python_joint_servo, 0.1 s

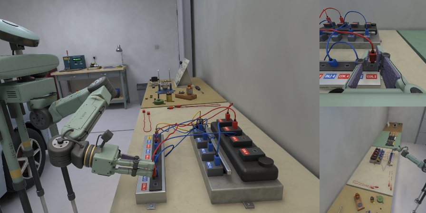R joints -5 112 106 96 140 96 -110, 851 -284 113, 92 27 -28, 28 -96 0, 18. Torso joints 592. Base. Camera 1058 -774 447, -29 91 -29, 96 28 -8
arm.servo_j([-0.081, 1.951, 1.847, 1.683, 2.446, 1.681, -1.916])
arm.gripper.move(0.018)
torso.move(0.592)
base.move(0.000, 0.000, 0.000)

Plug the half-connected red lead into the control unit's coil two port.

arm.servo_j([-0.096, 1.939, 1.855, 1.699, 2.465, 1.667, -1.934])
arm.gripper.move(0.000)
